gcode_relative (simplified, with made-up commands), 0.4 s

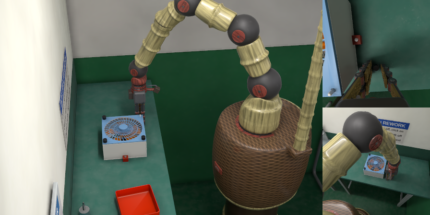R 393 -416 22, 0 -1 -100, -27 -96 1, 26. Base. Camera 962 1227 1344, -31 -75 -59, -92 38 0

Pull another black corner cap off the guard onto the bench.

G91 G1 X-0.3 Y0.0 Z28.4 A0.0 B0.0 C0.0 S29.3
